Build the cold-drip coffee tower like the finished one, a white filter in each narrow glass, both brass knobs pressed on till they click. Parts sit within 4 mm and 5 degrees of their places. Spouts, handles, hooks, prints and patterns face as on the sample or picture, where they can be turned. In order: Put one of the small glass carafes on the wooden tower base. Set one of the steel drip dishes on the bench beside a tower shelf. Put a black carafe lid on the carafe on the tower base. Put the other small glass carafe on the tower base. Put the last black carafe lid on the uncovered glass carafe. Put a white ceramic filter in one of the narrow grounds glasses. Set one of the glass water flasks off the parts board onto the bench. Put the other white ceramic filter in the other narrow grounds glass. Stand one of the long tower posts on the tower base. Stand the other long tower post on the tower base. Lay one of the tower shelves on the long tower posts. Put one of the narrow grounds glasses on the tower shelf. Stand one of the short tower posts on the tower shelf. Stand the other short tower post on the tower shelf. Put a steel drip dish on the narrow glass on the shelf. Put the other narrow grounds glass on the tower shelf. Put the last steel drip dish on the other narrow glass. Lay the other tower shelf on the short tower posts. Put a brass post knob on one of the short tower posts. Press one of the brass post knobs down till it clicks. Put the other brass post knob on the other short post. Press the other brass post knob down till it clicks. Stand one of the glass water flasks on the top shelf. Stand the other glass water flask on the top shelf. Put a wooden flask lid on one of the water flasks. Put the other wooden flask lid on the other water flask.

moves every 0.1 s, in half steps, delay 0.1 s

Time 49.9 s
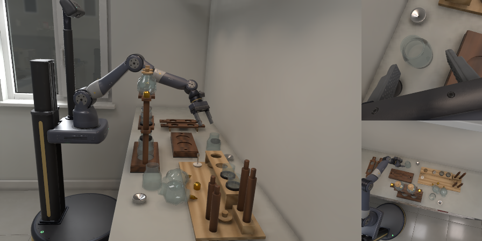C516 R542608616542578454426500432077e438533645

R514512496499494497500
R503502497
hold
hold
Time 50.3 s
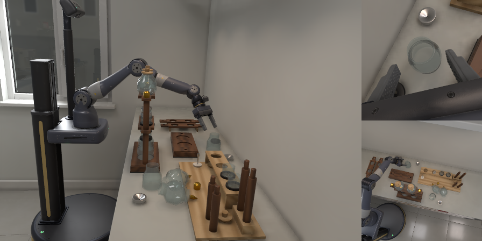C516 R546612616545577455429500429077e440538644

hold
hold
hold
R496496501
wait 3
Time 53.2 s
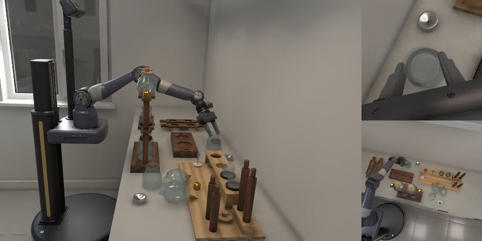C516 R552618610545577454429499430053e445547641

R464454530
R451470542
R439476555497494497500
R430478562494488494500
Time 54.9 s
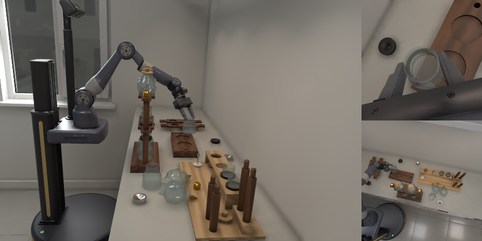C516 R518607639545577454429500430053e422516655

R464504464499500502500
R459508458
R469514468
R482520483
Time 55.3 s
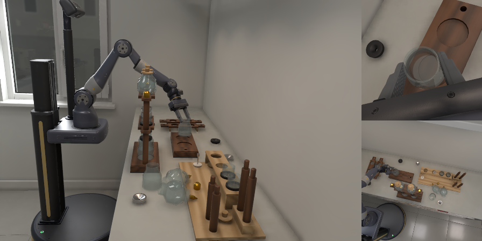C516 R511609632545577454429499430053e418513652

R491518495
R496514499
R498512499
R498512499
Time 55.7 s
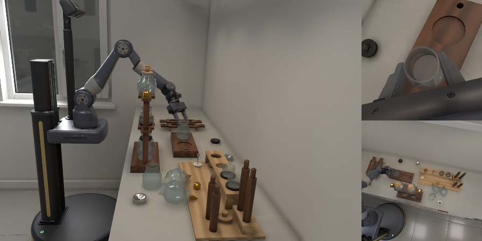C516 R509613631545577454429499430053e419514651

hold
R500508500
hold
hold
R498504499502498501515
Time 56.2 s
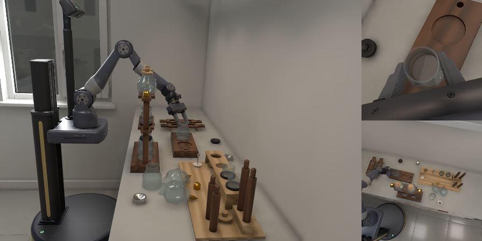C516 R509614630545576454429499430053e420514651

hold
R500500500500500500500
R500498500
R495492502
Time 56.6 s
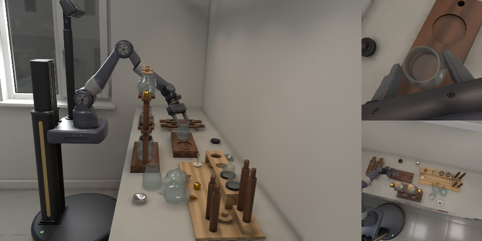C516 R509615630545577454429499429068e420515651

R489482509
R482468515
R481460517
R494460506500498500500
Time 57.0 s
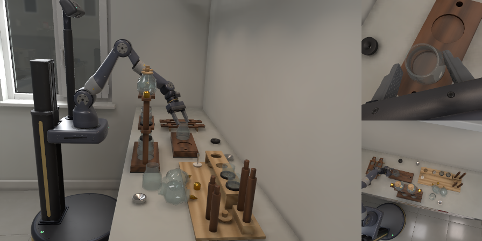C516 R508612632545577454429499429068e417512652

R511468487498496499500
R533480465499492497500
R557492446498490495500
R572504434496490494508
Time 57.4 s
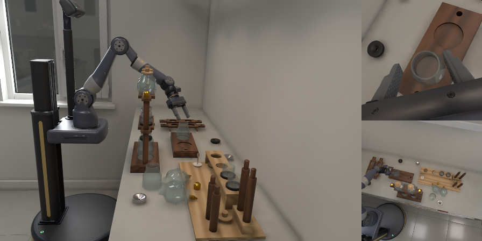C516 R510605630547576455432499427068e414511651

R575518431493492491500
R574530433491492489500
R576540433491492489500
R576546433491492489500
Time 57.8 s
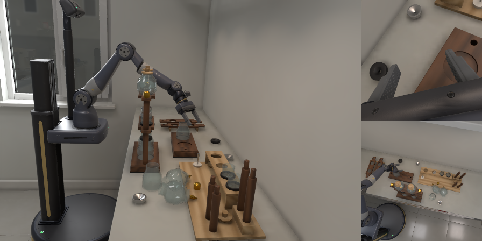C516 R526608616554571455436499423076e425519644

R573548436491492489500
R573550436492494487500
R572550440492494487500
R569550441493494489500
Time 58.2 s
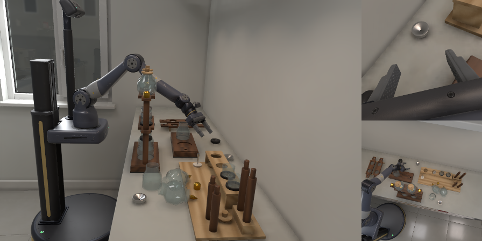C516 R543618602562563454440500420076e437534637

R564546444493494489500
R551536456493496489500
R536524470496496492500
R520510486498498495500
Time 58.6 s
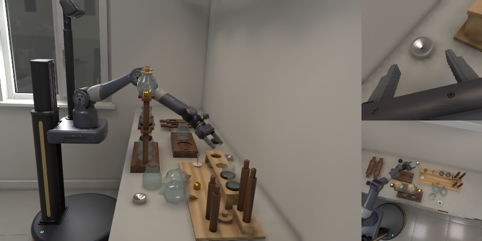C516 R556629590568556453443500418076e446551631

R506504494
hold
hold
R498498499
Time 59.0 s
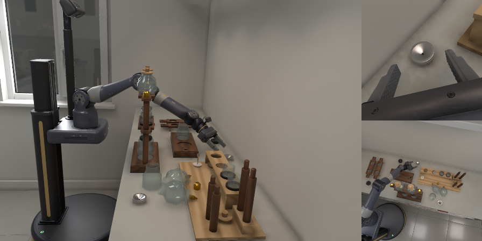C516 R559630588569554453444500417076e447555630

R504502495
R515510488
R528520480
R539526473
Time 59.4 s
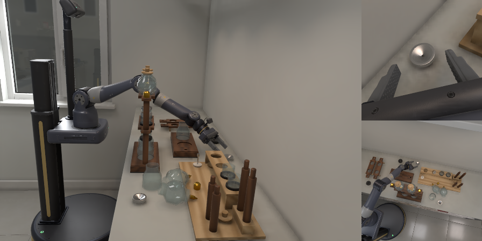C516 R562632587569555453444500417076e448558629

R537526473
R528520480
R516510491501498498469
R506502496
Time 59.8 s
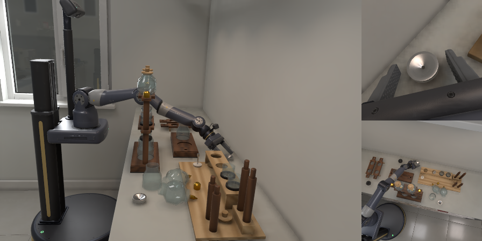C516 R569637582569555453444500417076e451573626

R501498498
hold
hold
hold
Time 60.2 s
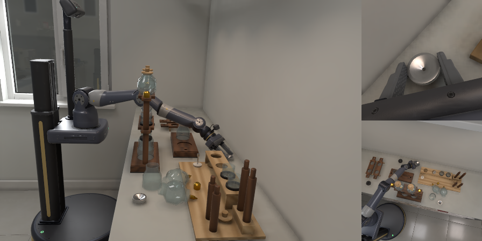C516 R570638581570555454445500417050e451576626

hold
R498498499500500500493
R498498499500500500504
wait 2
R497482501
R495464502
R485444512
R473436524
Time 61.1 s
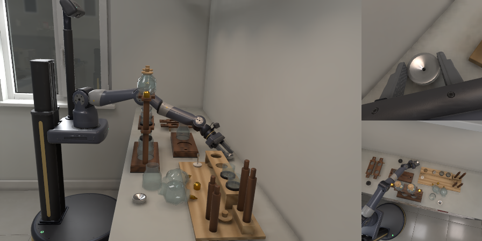C516 R570634582570555454445500417050e451573626

R453438543499500502500
R435448560
R426454567501500503500
R421452570
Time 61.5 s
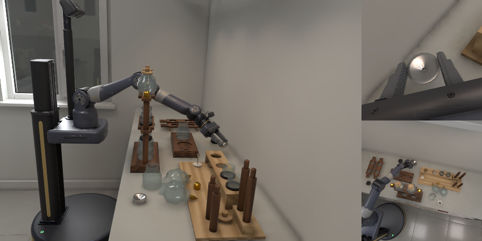C516 R560622590570555454445500417050e446551631

R421452570
R423456569501500503500
R421456568
R421454570
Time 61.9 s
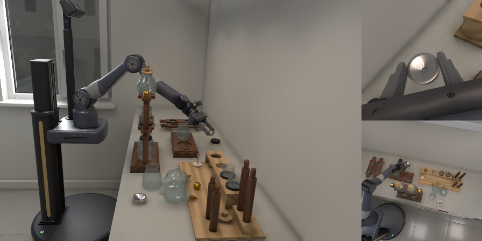C516 R544612605569556454445500416050e435530639

R423454571501500503500
R423456569
R421462570
R418472571
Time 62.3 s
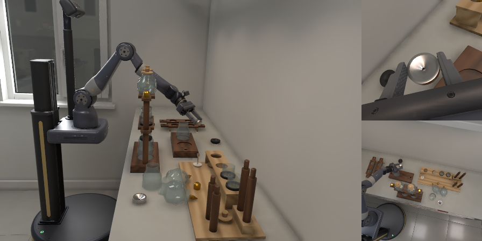C516 R527602620569557455445500416050e421516646

R418488573
R418502573
R420518572
R423532571
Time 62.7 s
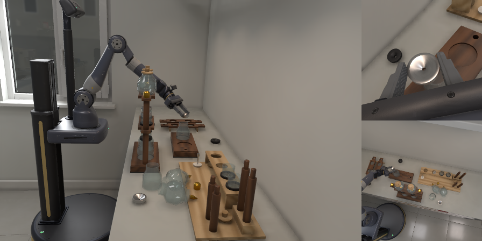C516 R509599636569557455445500416050e409507653

R426546567500502500500
R430554562
R430564561498502499500
R431564559498504499500
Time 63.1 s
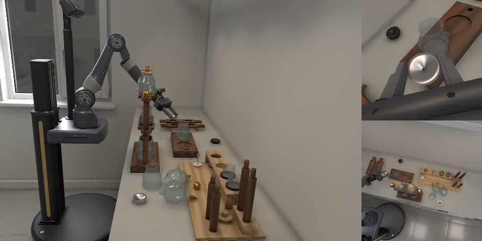C516 R493608651569556454445500417050e406507661

R431564559
R434566556501502498500
R449568544499502497500
R464566530
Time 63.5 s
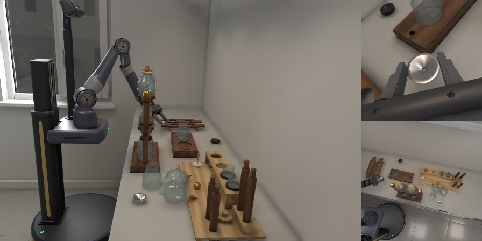C516 R480621662569555453443500418050e410513675

R480556514
R492542504
R498530499
R499520497
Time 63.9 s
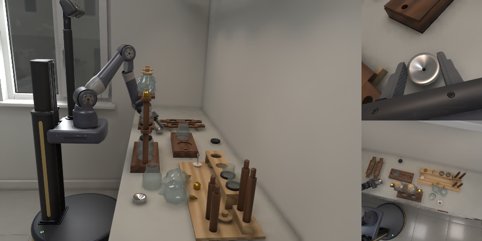C516 R473635668569554452442500418050e416522684

R499510497
hold
hold
R498500499500500500517
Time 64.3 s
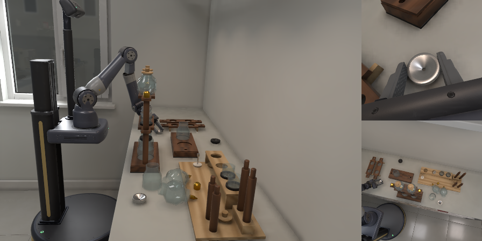C516 R473638668569554452442500418050e418524685

hold
hold
R501500498
hold
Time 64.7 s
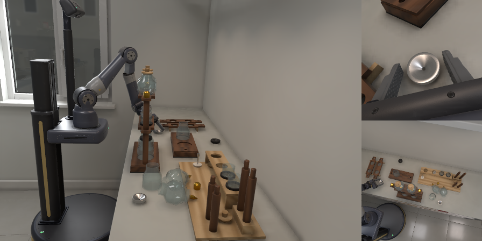C516 R473638668569554452442500418067e418524686

hold
R493494502
R482486509
R475476517
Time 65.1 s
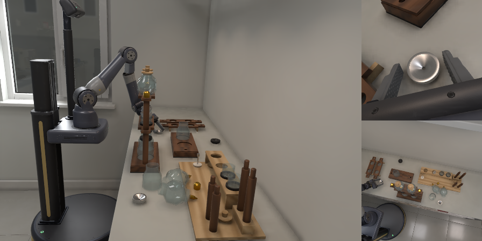C516 R472638669569554452442500418067e417524686

R474470521
R488472515501500503500
R514478503
R546482490501498503500
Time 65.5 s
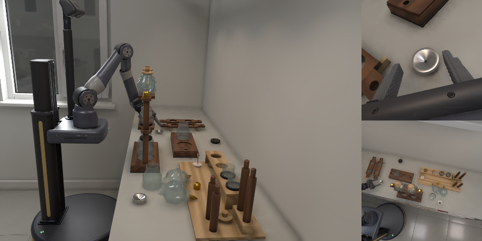C516 R469632673568555452443500418067e411519686

R575482479503498503500
R594480473505498504515
R601480471504498506500
R602482470504496506500
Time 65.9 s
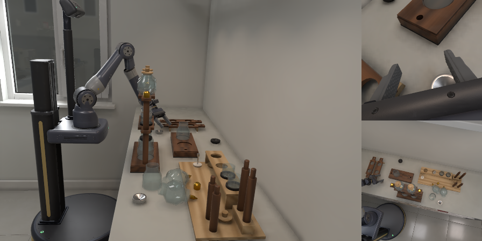C516 R486628668567558454443500418077e415518678

R604484468504496506500
R603488466506494506500
R601494465506494506500
R602496461506492508500
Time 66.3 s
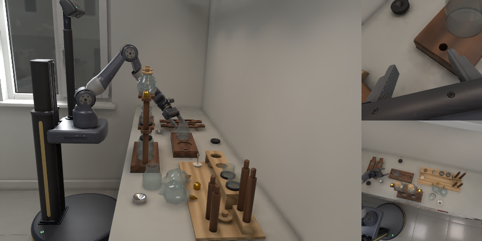C516 R509625661565563458446500416082e422520669

R600500461506492508500
R601504459507492509500
R599508458507490511500
R595510457507490511500
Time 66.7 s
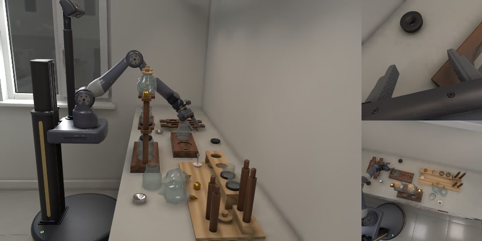C516 R531626653562570465451500413082e432528662

R590512459507490511500
R571510467506492508500
R546506478502494505500
R525502488501496503500
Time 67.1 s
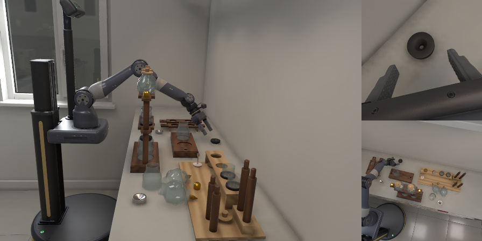C516 R549628645559576472457500410082e441540655

hold
hold
R498498499500500500500
hold
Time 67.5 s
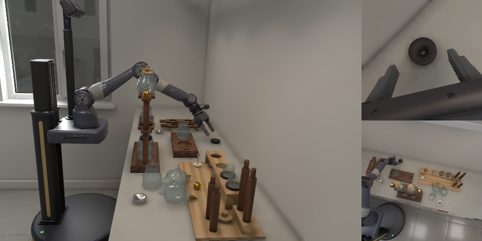C516 R551629644558577473458500409082e443543653

R498500499
hold
hold
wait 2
R503508497
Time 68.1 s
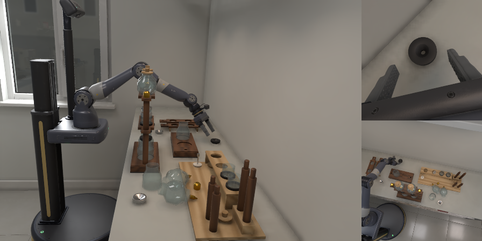C516 R551629644558577473458500409082e443543653

R511516493
R517524489
R522528486
R522530486
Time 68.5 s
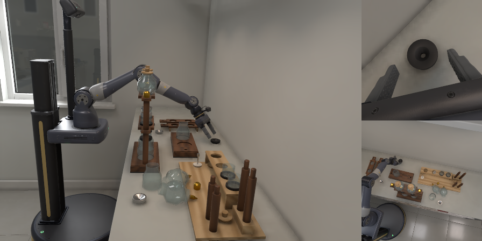C516 R554633643558577473458500409082e445547653

R521528488
R516522491
R509514493500502500469
R504506495
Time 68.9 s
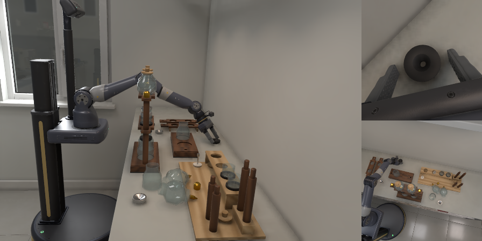C516 R558639641558577473458500409081e449555652

R503502499
hold
hold
hold
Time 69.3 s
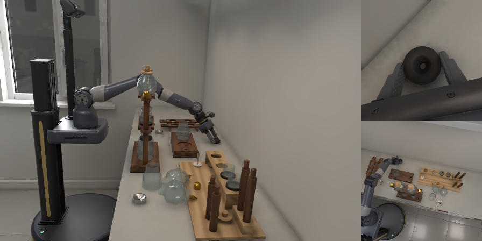C516 R559640640558577472457500410056e450557652

R498484499
R496468499501500498493
R487448502501500498504
R472436507500504500500
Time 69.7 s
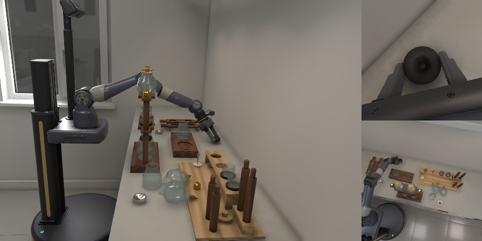C516 R559636640558576472457500410056e449555652

R450436515501508503500
R430444520501510503500
R418448522499512502500
R411448524501514503500
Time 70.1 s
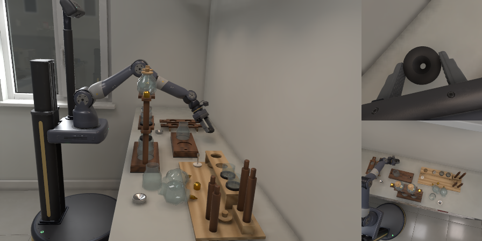C516 R547623644556577469452500412056e442540653

R410452522501516503500
R409452519501518503500
R406452514499516502500
R406456508500512500500
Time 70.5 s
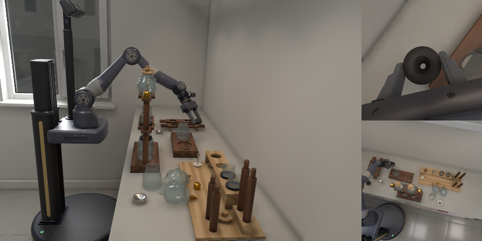C516 R530614648552578464443500418056e429523657

R413462500500504500500
R422466494498496499500
R443476493498494499500
R463484496500496500500
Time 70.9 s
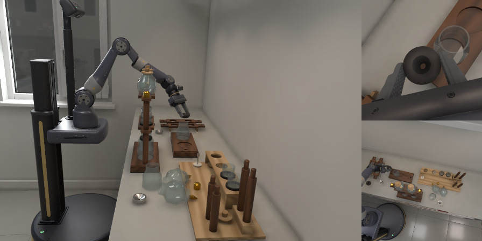C516 R510604648552577462441500419056e414511657

R482492498500498500500
hold
hold
hold
hold
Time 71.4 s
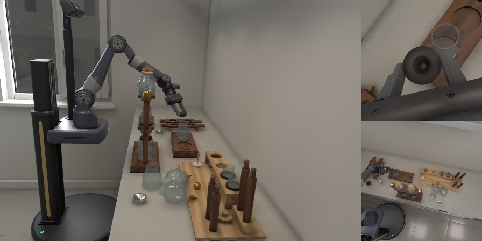C516 R506603648552577463442500418056e410508656

hold
hold
R501498498
hold
R499498497
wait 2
R500500483
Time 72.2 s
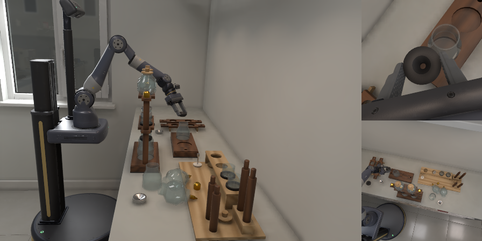C516 R507603648552577463442500418056e410508656

R504500465
R506502445
R508504433
R507506437
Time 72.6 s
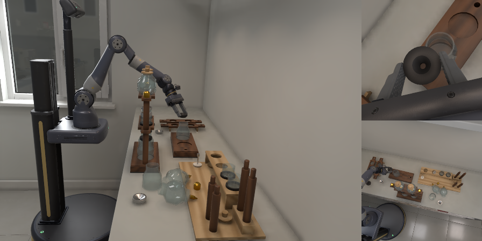C516 R508604641552577463442500418056e410508653

R504508451
R502514471
R499518489
R498518499
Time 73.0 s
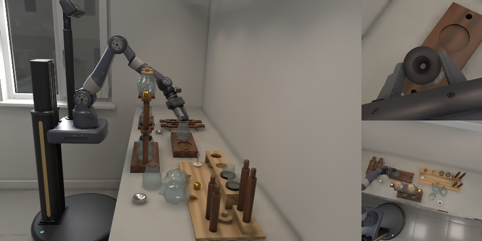C516 R509606631552577463442500418056e412509649

R498514499
R498512499
R498512499
R498506499500498500500
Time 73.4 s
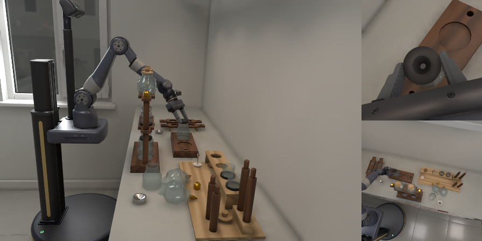C516 R509610631552577463442500418056e414510649

hold
hold
R498502499500500500517
hold
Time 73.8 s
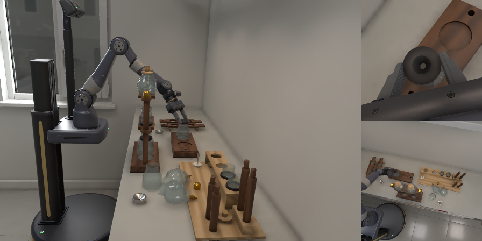C516 R509610631553577463443500418056e414511649

R498500499
hold
R496496499
R490486505
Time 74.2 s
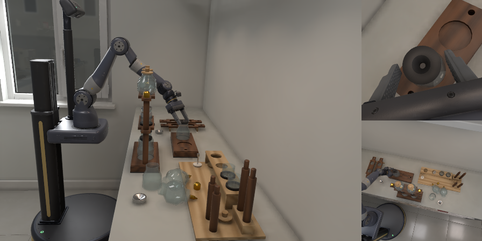C516 R509611631553577463443500418073e415511649

R482472511
R466456520500502500500
R451442525
R434434526500506500500
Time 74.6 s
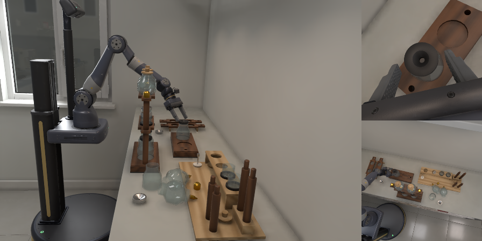C516 R506607632553577463443500418073e409507650

R421428521500508500504
R416430522500510500500
R414430521500510500500
R415432519500510500500
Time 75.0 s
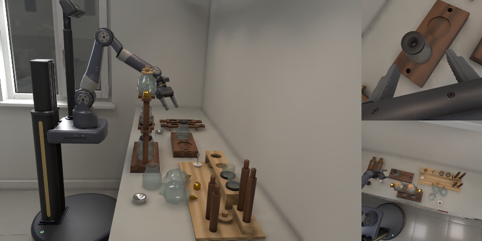C516 R489591638551576460438500421077e390499651

R415432519500510500500
R412430516499512502500
R411432507501516503500
R409438488503520503500
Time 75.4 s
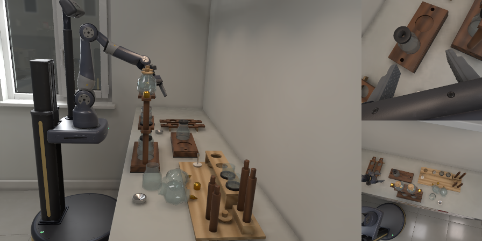C516 R470576643548576456433500426077e369495648

R409446469506524506500
R413458446507528509500
R419470429509532510500
R428482414514534509500
